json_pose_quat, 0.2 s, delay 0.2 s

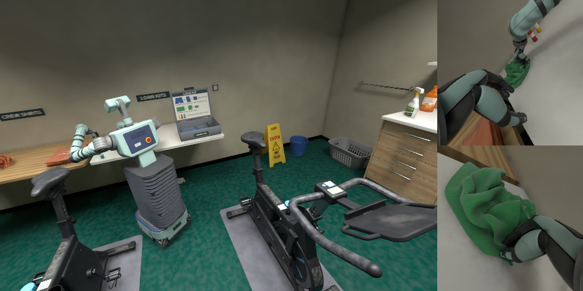R 767 -163 15, 1 -1 -100, 100 -5 1, 1, tips 12 30 105, 18 44 105, 4 44 107. L 604 113 163, 11 -13 -98, -69 70 -17, 42, tips 12 -12 104, 18 -67 105, 3 -67 105. Base. Camera -1369 655 822, 56 -69 -46, -80 -60 -8
{"right": {"position": [0.767, -0.163, 0.015], "rotation": [0.005, 0.725, 0.689, 0.000], "gripper": 0.001, "thumb": [0.012, 0.030, 0.105], "index": [0.018, 0.044, 0.105], "middle": [0.004, 0.044, 0.107]}, "left": {"position": [0.604, 0.113, 0.163], "rotation": [0.029, -0.377, 0.922, -0.082], "gripper": 0.042, "thumb": [0.012, -0.012, 0.104], "index": [0.018, -0.067, 0.105], "middle": [0.003, -0.067, 0.105]}, "base": [0.000, 0.000, 0.000]}

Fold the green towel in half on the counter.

{"right": {"position": [0.770, -0.164, 0.012], "gripper": 0.000, "thumb": [0.018, 0.066, 0.085], "index": [0.016, 0.024, 0.094], "middle": [0.005, 0.029, 0.098]}, "left": {"position": [0.605, 0.112, 0.162], "gripper": 0.043, "thumb": [0.013, -0.012, 0.104]}}
